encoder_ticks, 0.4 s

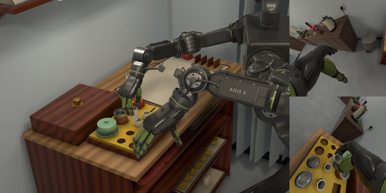R joints 66 21 -68 86 70 -63 -5, 518 28 925, -1 1 -100, 45 90 0, 24, tips 15 27 124, 24 67 125, 6 66 125, -10 42 56, -22 42 51. L joints 60 113 -47 122 84 -67 41, 342 490 1097, 0 0 -100, -92 -38 0, 96, tips 15 12 123, 21 -106 124, 4 -106 125, -13 -107 122, -28 -104 102. Torso joints 425. Base. Camera 185 1368 1750, 18 -86 -49, -98 -18 -6
2804,2286,1271,3030,2849,1329,1993,24,15,27,124,24,67,125,6,66,125,-10,42,56,-22,42,51,2734,3331,1509,3441,3003,1284,2513,96,15,12,123,21,-106,124,4,-106,125,-13,-107,122,-28,-104,102,425,0,0,2048

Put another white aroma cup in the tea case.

2788,2208,1255,2928,2818,1373,1973,10,17,41,121,23,59,123,6,61,123,-10,43,56,-22,42,51,2734,3331,1511,3443,3003,1282,2515,96,15,12,123,21,-106,124,4,-106,125,-13,-107,122,-28,-104,102,425,0,0,2048
